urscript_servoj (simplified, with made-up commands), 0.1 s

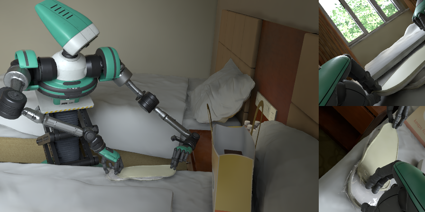R joints 102 22 -112 95 -114 31 -163, 503 73 25, -2 -3 -100, 37 93 -3, 25, tips 15 27 124, 24 68 126, 6 67 125, -10 40 66, -21 39 59. L joints 45 40 -13 43 133 -77 -110, 606 348 35, 39 -61 -69, -38 57 -72, 0, tips 15 -35 124, 23 -46 124, 6 -47 126, -10 -43 56, -22 -42 51. Torso joints 68. Camera 1709 -419 819, -81 49 -34, 50 86 5
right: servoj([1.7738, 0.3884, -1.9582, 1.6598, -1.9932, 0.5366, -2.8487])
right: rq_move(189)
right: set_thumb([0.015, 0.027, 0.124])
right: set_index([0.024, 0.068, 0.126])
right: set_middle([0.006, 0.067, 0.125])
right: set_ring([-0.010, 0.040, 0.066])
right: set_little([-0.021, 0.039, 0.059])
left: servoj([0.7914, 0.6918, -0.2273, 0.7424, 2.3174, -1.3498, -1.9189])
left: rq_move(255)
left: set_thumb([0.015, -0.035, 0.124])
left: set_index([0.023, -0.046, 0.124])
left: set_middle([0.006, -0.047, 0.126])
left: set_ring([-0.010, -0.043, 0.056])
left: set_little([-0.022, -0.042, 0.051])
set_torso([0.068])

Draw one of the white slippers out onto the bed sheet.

right: servoj([1.7725, 0.3875, -1.9623, 1.6576, -1.9913, 0.5394, -2.8523])
right: rq_move(228)
right: set_index([0.023, 0.058, 0.124])
right: set_ring([-0.010, 0.041, 0.066])
right: set_little([-0.021, 0.039, 0.060])
left: servoj([0.7877, 0.7008, -0.2202, 0.7467, 2.3149, -1.3316, -1.9147])
left: set_thumb([0.020, -0.074, 0.103])
left: set_index([0.017, -0.028, 0.114])
left: set_middle([0.003, -0.027, 0.112])
left: set_ring([-0.010, -0.042, 0.056])
left: set_little([-0.021, -0.042, 0.051])
